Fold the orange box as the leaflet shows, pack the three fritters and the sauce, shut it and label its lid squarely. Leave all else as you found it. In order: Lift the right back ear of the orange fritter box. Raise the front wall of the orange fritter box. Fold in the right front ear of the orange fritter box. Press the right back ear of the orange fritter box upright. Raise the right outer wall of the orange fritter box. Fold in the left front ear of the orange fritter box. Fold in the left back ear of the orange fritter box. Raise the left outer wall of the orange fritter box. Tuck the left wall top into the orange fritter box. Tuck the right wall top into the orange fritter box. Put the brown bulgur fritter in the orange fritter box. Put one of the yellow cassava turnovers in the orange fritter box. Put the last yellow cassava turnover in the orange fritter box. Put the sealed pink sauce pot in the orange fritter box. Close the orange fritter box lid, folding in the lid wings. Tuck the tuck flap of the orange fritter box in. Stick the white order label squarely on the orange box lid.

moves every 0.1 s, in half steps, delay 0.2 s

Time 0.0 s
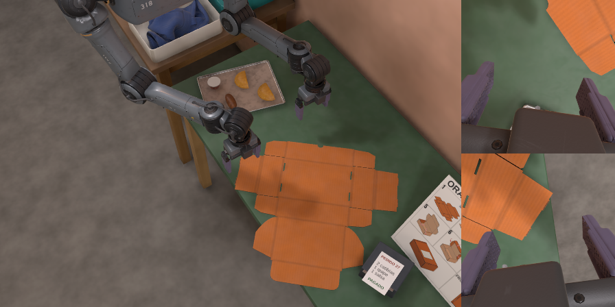C558 R486858468500600500414500450094e408811513 L546866523500600500414500450094e485818589

hold
B503499505
B510498516
B519497532
B528495547
B536494558
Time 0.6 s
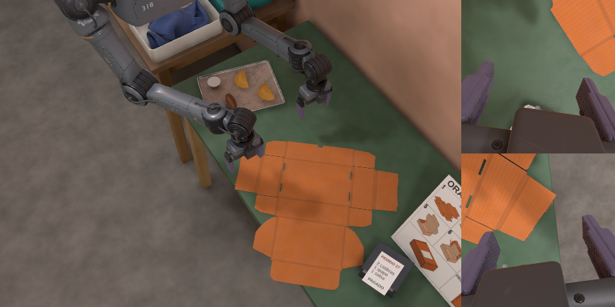C558 R490858468500600500415500447094e410811511 L548866524500600500415500447094e485818588

B540494565
B542494568
B541494567
B538495563
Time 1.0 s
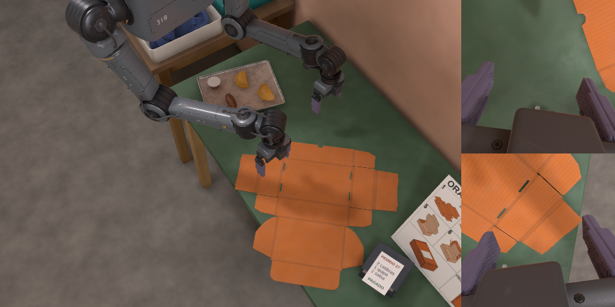C558 R518858465500600500428500430094e431811491 L563866533500600500428500430094e488818582

B532495554
B524496541
B515496527
B506498512
